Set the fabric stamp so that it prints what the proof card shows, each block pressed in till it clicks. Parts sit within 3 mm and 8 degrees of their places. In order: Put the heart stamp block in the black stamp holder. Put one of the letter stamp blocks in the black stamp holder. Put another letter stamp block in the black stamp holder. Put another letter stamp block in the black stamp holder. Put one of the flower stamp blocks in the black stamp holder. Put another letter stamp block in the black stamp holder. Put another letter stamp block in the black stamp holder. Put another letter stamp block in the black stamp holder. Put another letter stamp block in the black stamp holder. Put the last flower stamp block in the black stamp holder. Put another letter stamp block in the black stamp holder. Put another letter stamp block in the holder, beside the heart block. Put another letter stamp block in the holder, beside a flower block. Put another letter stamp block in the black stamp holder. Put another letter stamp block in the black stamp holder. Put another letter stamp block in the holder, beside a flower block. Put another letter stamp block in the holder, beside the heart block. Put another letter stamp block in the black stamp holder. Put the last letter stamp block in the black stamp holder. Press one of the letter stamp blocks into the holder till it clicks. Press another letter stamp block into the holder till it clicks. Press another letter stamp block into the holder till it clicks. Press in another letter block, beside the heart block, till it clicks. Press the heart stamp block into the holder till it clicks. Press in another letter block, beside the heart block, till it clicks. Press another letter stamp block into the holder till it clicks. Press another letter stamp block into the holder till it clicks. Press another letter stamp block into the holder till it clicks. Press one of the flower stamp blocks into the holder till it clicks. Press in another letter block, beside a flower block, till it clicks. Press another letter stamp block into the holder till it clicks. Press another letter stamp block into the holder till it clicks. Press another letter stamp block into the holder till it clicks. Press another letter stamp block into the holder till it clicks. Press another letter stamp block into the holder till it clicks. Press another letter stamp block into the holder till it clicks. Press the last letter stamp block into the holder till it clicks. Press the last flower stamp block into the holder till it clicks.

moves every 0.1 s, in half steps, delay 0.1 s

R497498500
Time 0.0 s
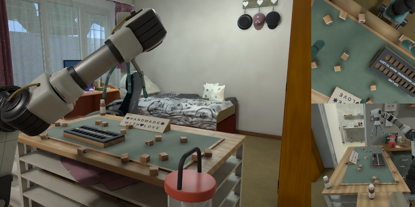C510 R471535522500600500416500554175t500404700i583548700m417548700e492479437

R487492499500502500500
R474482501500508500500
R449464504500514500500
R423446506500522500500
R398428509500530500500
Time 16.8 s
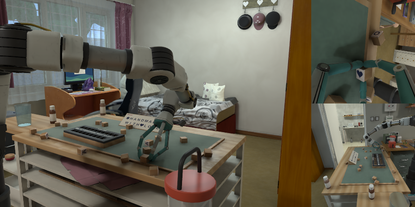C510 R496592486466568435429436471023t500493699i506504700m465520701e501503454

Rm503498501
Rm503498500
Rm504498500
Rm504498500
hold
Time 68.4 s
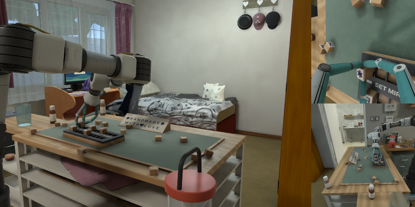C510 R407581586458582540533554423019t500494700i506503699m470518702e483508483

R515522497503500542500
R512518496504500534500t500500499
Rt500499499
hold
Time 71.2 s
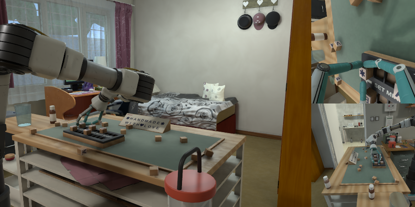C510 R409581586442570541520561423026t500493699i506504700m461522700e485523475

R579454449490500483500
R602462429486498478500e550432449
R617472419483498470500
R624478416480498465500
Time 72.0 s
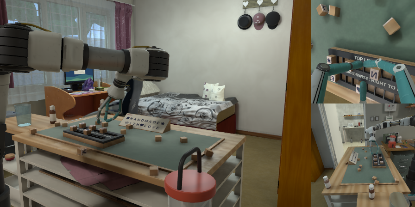C510 R443573565464589527535540415026t500493699i506503700m461522700e498503462

R623492417471496452500
R621494415469498451500
R623496417468498449500
R623498417466498448500e501446494
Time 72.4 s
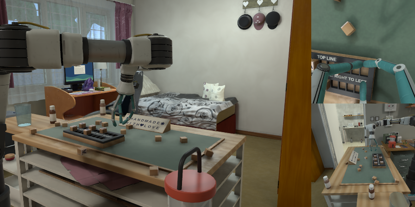C510 R464573551488598513544517412026t500493699i506503700m461522700e500493459

R623500417466496448500e499448496
R623500417466496448500
R621504415467496450500
R621506415467498450500
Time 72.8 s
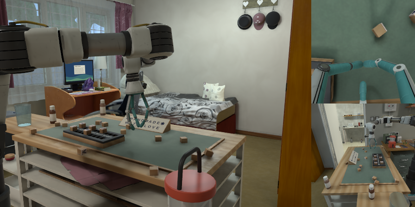C510 R486574538515599495547489412026t500493699i506503700m461522700e500485458

R623510417468498452500
R623510417469498453500
R624514416470498455500
R624516416473498458500e503494488
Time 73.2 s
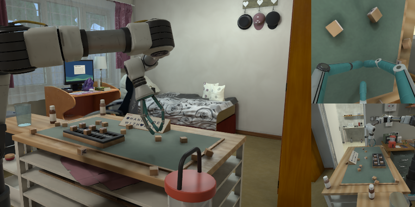C510 R507575524539590480542464417026t500493699i506503700m461522700e500482457

R626520415475498461500
R624522416476498466500
R617524419479498471500
R604526428483498476500
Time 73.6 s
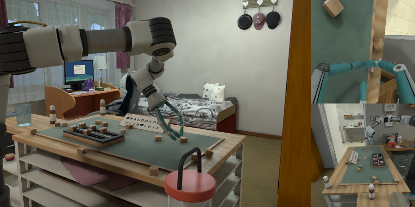C510 R528577511556577469533445423026t500493699i506503700m461522700e501482454

R581524442487498482500
R559520458
R533512474495500493500
hold
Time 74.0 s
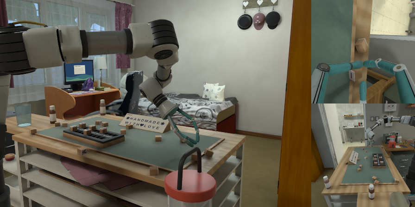C510 R542581502563569465528437428026t500493699i506503700m461522700e502484451

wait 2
R497498500
hold
R496498498
R491504491502500499500
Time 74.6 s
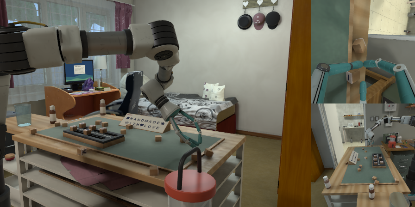C510 R543582500564568464528436428026t500493699i506503700m461522700e503485451

R484512482
R481522474
R480530472
R485534479
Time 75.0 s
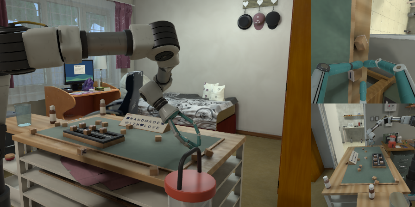C510 R542584498564568465527437427026t500493699i506503700m461522700e503485449

R488536487500498500500
R493530493
R494526495
hold
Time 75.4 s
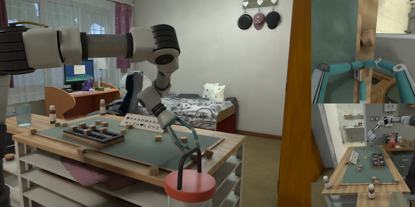C510 R541590496564568465528437428026t500493699i506503700m461522700e503488449

R496508498
hold
hold
hold
Rm505497500
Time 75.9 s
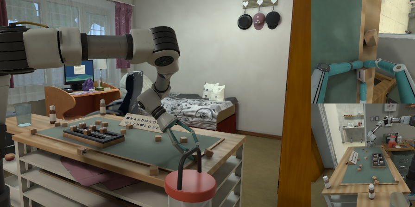C510 R540592496564568465528437428026t500493699i506503700m461522700e503489449

Rm502499501
Rm502499501
Rm502499501
Rm502499501
Rm502499501
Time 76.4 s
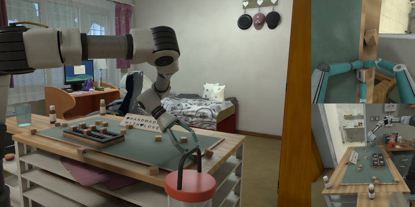C510 R540592496564568465528437428023t500493699i506503700m464521701e503489449

Rm503499501
Rm503498500
Rm504498500
Rm504498500
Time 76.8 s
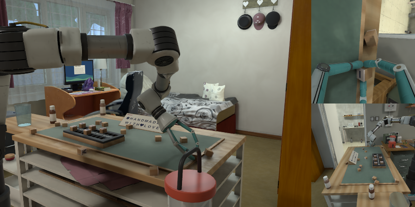C510 R540592496564568465528437428021t500493699i506503700m468519702e503489449

hold
Rt500500501m503498500
Rt500501501
Rm503498500
